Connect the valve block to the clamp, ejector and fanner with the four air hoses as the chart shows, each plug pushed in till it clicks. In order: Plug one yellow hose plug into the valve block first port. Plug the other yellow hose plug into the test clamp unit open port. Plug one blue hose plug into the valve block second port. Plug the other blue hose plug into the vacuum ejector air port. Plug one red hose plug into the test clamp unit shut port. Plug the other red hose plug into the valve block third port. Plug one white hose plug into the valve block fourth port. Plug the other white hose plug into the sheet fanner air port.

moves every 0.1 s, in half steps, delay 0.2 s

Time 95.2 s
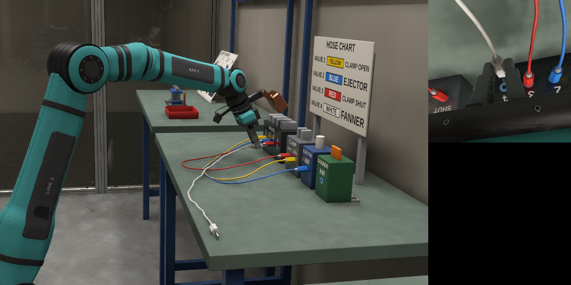C513 R541606684542590509480500598016

hold
R506496498
R517498496
R525498497
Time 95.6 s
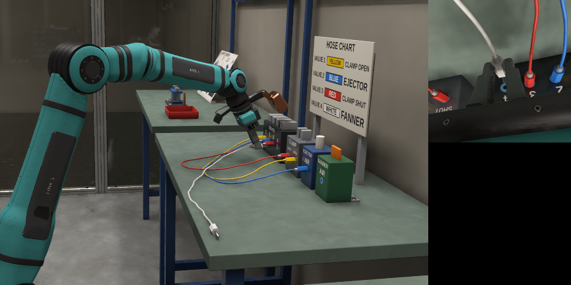C513 R541606684542590508480500598016

R530498501
R532498504
R535498505
R538496505
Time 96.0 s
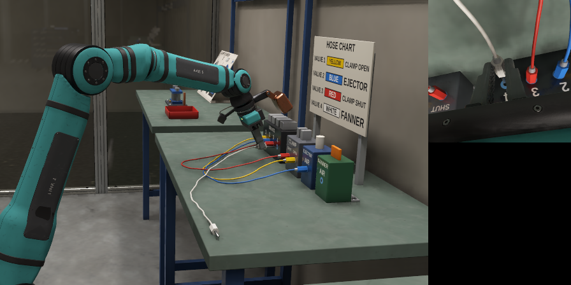C513 R545606684542590508480500598016

R541494506
R542496507
R536496506
R528496505
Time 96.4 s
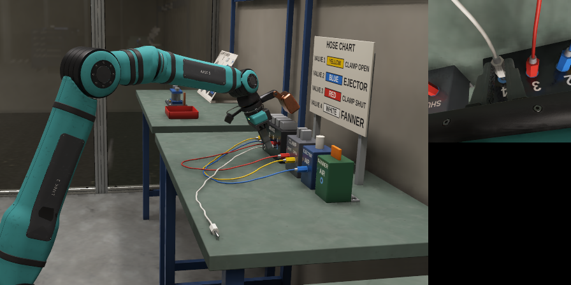C513 R551606685541591508481500598016

hold
hold
hold
R503496500
